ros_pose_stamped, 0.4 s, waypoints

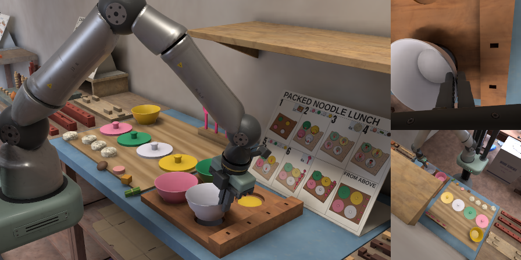R 398 -313 83, 0 27 -96, 0 -96 -27, 4. Base. Camera -239 -1023 650, 57 74 -36, 79 -62 -2
pose: {position: {x: 0.3981, y: -0.3133, z: 0.0832}, orientation: {x: -0.990, y: -0.001, z: 0.002, w: 0.138}}
gripper: {position: 0.0043}
base: {forward: 0.0000, left: 0.0000, turn_left: 0.000}

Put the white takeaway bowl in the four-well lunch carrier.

pose: {position: {x: 0.3975, y: -0.3143, z: 0.0632}, orientation: {x: -0.988, y: -0.006, z: 0.001, w: 0.154}}
gripper: {position: 0.0001}
base: {forward: 0.0000, left: 0.0006, turn_left: 0.000}
